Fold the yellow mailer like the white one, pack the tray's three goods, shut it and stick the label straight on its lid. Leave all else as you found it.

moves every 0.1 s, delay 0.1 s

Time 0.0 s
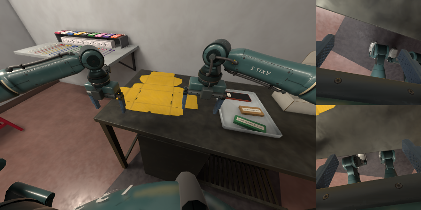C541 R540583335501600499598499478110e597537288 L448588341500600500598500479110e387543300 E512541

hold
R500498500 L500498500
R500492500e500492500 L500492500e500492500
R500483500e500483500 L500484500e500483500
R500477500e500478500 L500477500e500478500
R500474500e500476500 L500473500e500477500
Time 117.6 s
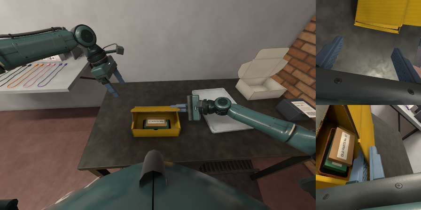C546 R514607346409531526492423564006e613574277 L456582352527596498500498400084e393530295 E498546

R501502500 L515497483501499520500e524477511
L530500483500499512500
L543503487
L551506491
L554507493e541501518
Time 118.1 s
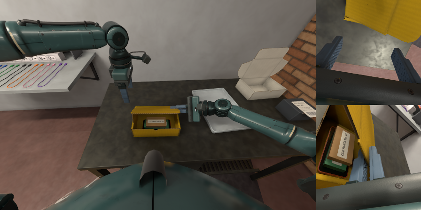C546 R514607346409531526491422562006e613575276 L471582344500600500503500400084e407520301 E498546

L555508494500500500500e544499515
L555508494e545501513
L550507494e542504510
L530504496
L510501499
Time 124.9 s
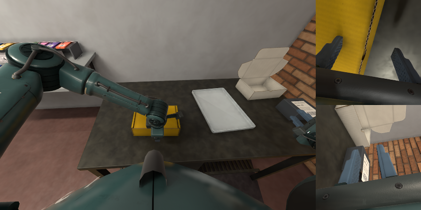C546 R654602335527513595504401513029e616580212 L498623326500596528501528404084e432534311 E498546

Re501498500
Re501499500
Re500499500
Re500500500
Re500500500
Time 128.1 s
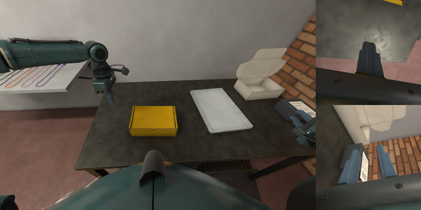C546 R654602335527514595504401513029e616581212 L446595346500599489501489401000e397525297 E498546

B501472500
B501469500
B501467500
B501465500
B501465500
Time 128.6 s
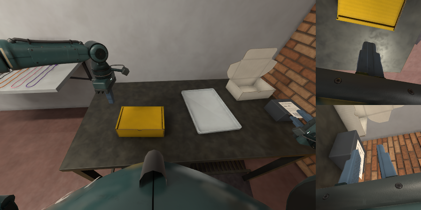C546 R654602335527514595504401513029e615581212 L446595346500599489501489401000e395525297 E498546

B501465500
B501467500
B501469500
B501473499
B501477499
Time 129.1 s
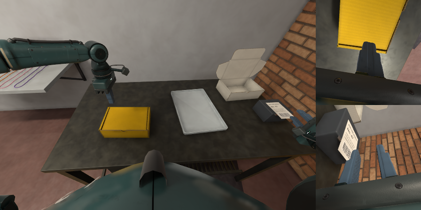C546 R654603335527514595504401513029e615581212 L446595346500599489501489401000e396525297 E498546

B500482500
B500487500
B500492500
hold
hold
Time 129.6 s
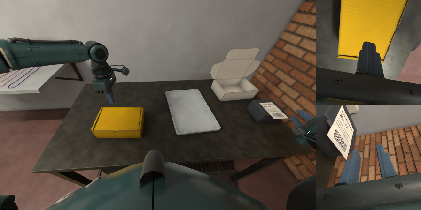C546 R654603335527514595504401513029e616581212 L446595346500599489501489401000e397525297 E498546

hold
hold
hold
hold
R505499500499497499500e472539509
R503508500498494500500e444571525
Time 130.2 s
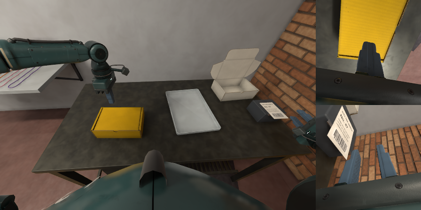C546 R654602335527514595504401513029e616581212 L446595346500599489501489401000e397525297 E498546

R497517500497492501500e455553529
R496516501497491501500e483520520
R500511501498492501500
R501511501498492500500
R501511500498492500500
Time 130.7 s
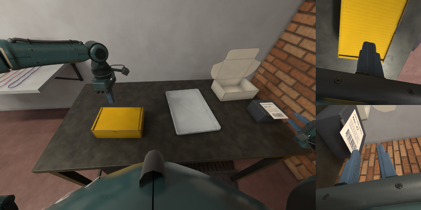C546 R655608335514518597502402518029e600601223 L446595346500599489501489401000e397525297 E498546

R501511501498492500500
R501514506497490500500
R500518513496488501500
R499515519497492501500
R499508522499497500500
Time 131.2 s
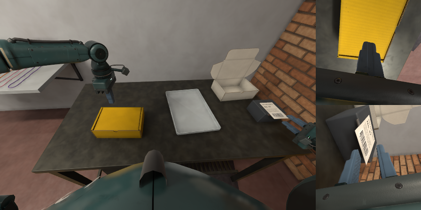C546 R655616338495523597499403523029e604600232 L446595346500599489501489401000e397525297 E498546

R499503515
hold
hold
hold
R500500500499500500471
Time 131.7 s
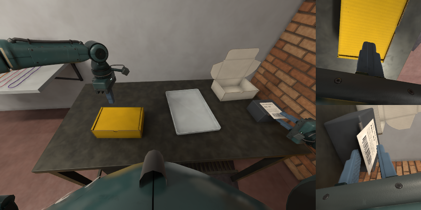C546 R655618344493524597498403524029e606599238 L446595346500599489501489401000e397525297 E498546

hold
R500500500500500500500
hold
hold
hold
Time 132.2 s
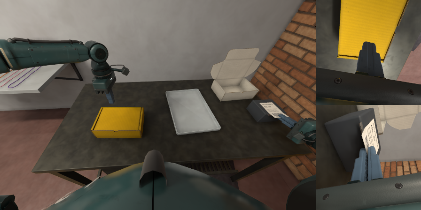C546 R655618344493524597498403524000e606599238 L446595346500599489501489401000e397525297 E498546

hold
hold
R501492497
R501481494
R501469491e510490482
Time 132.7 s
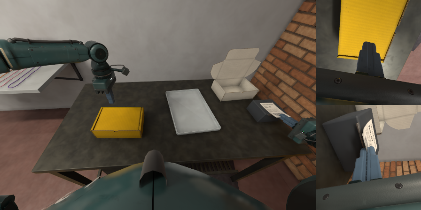C546 R655616343493524597498403524000e606598237 L446595346500599489501489401000e397525297 E498546

R498463491e512487479
R485462493498500500500
R470465496496501500500
R456475501495501500500
R447485506494501500500
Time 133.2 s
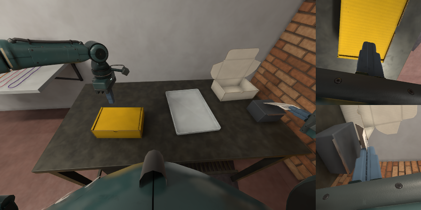C546 R646597340494528596498404528000e611592224 L446595346500599489501489401000e397525297 E498546

R443489508493501500500
R442489507493501500500e503496499
R443490507493502500500e496509509
R444490507494502500500e493513517
R444491506494502500500e494513522
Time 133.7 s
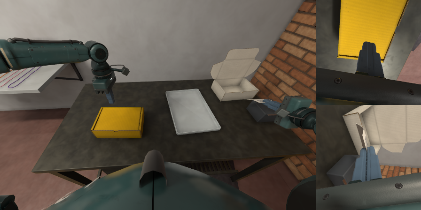C546 R614591344496540591498409540000e613589221 L446595346500599489501489401000e397525297 E498546

R443492505493502500500e494512528
R443495504493501500500e494511533
R442497502494501500500e491511535
R441499500495501500500e485514536
R442501500497501500500e478517534
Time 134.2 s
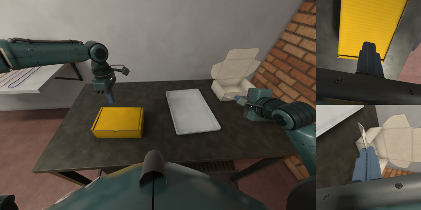C546 R582588346499551586499414551000e609596236 L446595346500599489501489401000e397525297 E498546

R442503499501500500500e471520526
R441504498505499500500e465523516 L503501501
R441506496507499500500 L519503504
R442509495507500500500 L535506507
R443511494507500500500 L543508508
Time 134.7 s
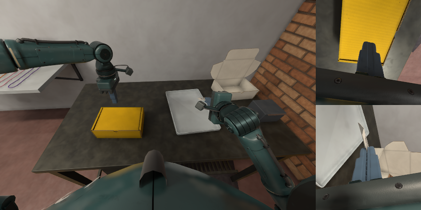C546 R549590344500546589500411546000e592607249 L451596347500599489501489401000e400525299 E498546

R443512492507500500500 L544509508e534504517
R444513491507500500500 L543508509e537503516
R444514491507499500500 L543508509
R444515491507499500500 L543508509
R444514491507500500500e473503503 L543508509
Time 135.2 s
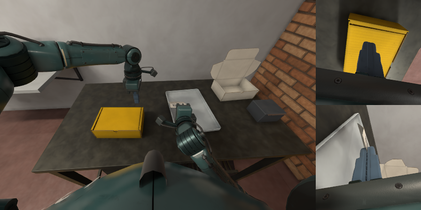C546 R518597340499534594500406534000e569615246 L475601352500599489501489401000e420528308 E498546

R444513491506500500500e483499519 L543508509
R449512492506500500500e486497526 L540508508
R470508495504500500500e492498518 L524505505
R490503498 L508501501
hold
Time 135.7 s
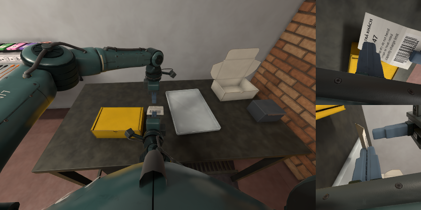C546 R494603336500524597500403524000e558615253 L493605356499599489501489401000e440534312 E498546

hold
hold
hold
R501500500 L499500501
hold
R501501500
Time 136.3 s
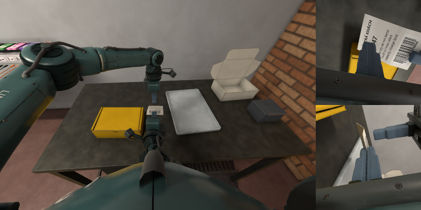C546 R494603336499524597500403524000e558615253 L493604356500599489501489401000e440534312 E498546

hold
hold
hold
B500502500
B499508500
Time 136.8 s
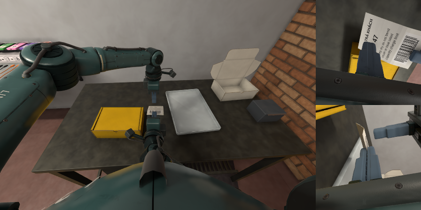C546 R494603336499524597500403524000e559615253 L493604356500599489501489401000e440534312 E498546

B499516500
B499523500
B498528500
B498530500
B498530500
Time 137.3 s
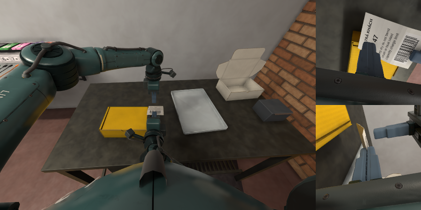C546 R494603336499524597500403524000e560615253 L493604356500599489501489401000e442534312 E498546

B498526500
L500500500 B498521500
B499513500
B500506500
B500504500
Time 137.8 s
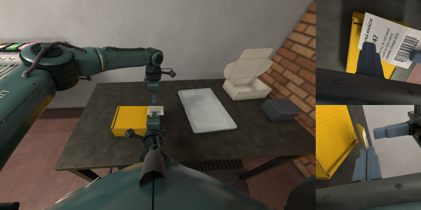C546 R495603336500524597500403524000e559615253 L493604356500599489501489401000e440534312 E498546

B499510500
B498519500
B498526500
B498530499
B498531499
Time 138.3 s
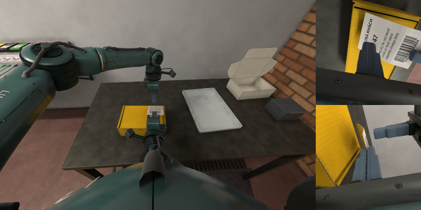C546 R494603336499524597500403524000e560615253 L493604356500599489501489401000e441534312 E498546

B498529500
B498524500
B499517500
B500509500
hold
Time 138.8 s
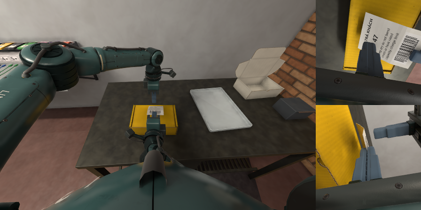C546 R494603336500524597500403524000e559615253 L493604356500599489501490401000e441534312 E498546

hold
hold
hold
hold
R496511500500499500500
R493522500500498500500 L500504500
